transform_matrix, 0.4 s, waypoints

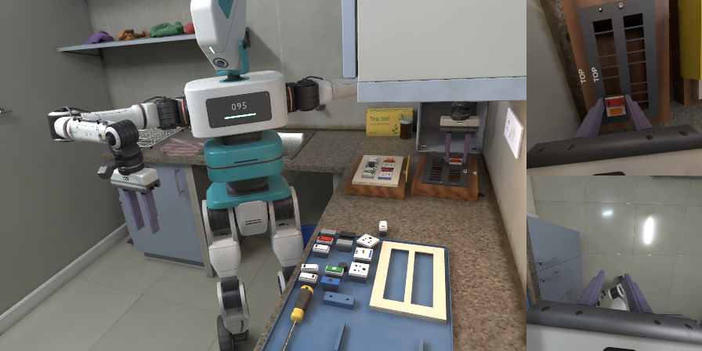R 420 -301 174, 0 0 -100, -61 -79 0, 46. L 74 814 66, 0 1 -100, -56 -83 -1, 49. Base. Camera 1340 -58 666, -92 8 -39, 14 98 -11
right matrix: 0.795 -0.607 -0.001 0.420 -0.607 -0.795 0.003 -0.301 -0.002 -0.001 -1.000 0.174; gripper: 0.046
left matrix: 0.828 -0.560 0.000 0.074 -0.560 -0.828 0.007 0.814 -0.004 -0.006 -1.000 0.066; gripper: 0.049
base: 0.000 0.000 0.000

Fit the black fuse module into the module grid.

right matrix: 0.795 -0.607 -0.001 0.420 -0.607 -0.795 0.003 -0.301 -0.002 -0.002 -1.000 0.174
left matrix: 0.777 -0.629 0.000 0.092 -0.629 -0.777 0.001 0.782 0.000 0.000 -1.000 0.114; gripper: 0.031
